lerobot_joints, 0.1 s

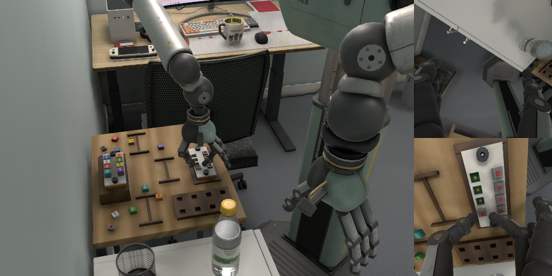R joints 71 39 -111 116 -66 -27 18, 358 -170 863, 0 0 -100, -83 56 0, 18, tips 0 -19 145, 23 83 143, 0 17 147, -23 82 143. L joints -50 133 38 114 -61 15 -120, 484 309 1095, 0 0 -100, 0 -100 0, 126, tips 0 76 145, 23 -74 147, 0 -74 147, -23 -74 147. Torso joints 871. Camera 935 525 1629, -53 -60 -60, -76 65 1
{"right_j1.pos": 71.2, "right_j2.pos": 39.1, "right_j3.pos": -110.6, "right_j4.pos": 115.8, "right_j5.pos": -66.2, "right_j6.pos": -27.2, "right_j7.pos": 17.9, "right_grip.pos": 14, "right_thumb_x.pos": 0.0, "right_thumb_y.pos": -18.6, "right_thumb_z.pos": 144.6, "right_index_x.pos": 23.0, "right_index_y.pos": 82.6, "right_index_z.pos": 143.0, "right_middle_x.pos": 0.0, "right_middle_y.pos": 17.0, "right_middle_z.pos": 146.7, "right_ring_x.pos": -23.0, "right_ring_y.pos": 82.3, "right_ring_z.pos": 143.1, "left_j1.pos": -50.5, "left_j2.pos": 133.3, "left_j3.pos": 38.3, "left_j4.pos": 114.2, "left_j5.pos": -60.8, "left_j6.pos": 15.4, "left_j7.pos": -120.5, "left_grip.pos": 100, "left_thumb_x.pos": 0.0, "left_thumb_y.pos": 75.7, "left_thumb_z.pos": 144.9, "left_index_x.pos": 23.0, "left_index_y.pos": -74.1, "left_index_z.pos": 146.5, "left_middle_x.pos": 0.0, "left_middle_y.pos": -74.1, "left_middle_z.pos": 146.5, "left_ring_x.pos": -23.0, "left_ring_y.pos": -74.1, "left_ring_z.pos": 146.5, "t1.pos": 871.0}

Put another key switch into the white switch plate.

{"right_j1.pos": 73.0, "right_j2.pos": 38.7, "right_j3.pos": -108.9, "right_j4.pos": 114.2, "right_j5.pos": -67.7, "right_j6.pos": -24.2, "right_j7.pos": 18.2, "right_grip.pos": 15, "right_thumb_x.pos": 0.0, "right_thumb_y.pos": -18.4, "right_thumb_z.pos": 144.9, "right_index_x.pos": 23.0, "right_index_y.pos": 93.6, "right_index_z.pos": 136.5, "right_middle_x.pos": 0.0, "right_middle_y.pos": 17.2, "right_middle_z.pos": 146.5, "right_ring_x.pos": -23.0, "right_ring_y.pos": 93.4, "right_ring_z.pos": 136.6, "left_j1.pos": -50.5, "left_j2.pos": 133.4, "left_j3.pos": 38.3, "left_j4.pos": 114.2, "left_j5.pos": -60.8, "left_j6.pos": 15.5, "left_j7.pos": -120.5, "left_grip.pos": 100, "left_thumb_x.pos": 0.0, "left_thumb_y.pos": 75.7, "left_thumb_z.pos": 144.9, "left_index_x.pos": 23.0, "left_index_y.pos": -74.1, "left_index_z.pos": 146.5, "left_middle_x.pos": 0.0, "left_middle_y.pos": -74.1, "left_middle_z.pos": 146.5, "left_ring_x.pos": -23.0, "left_ring_y.pos": -74.1, "left_ring_z.pos": 146.5, "t1.pos": 870.9}
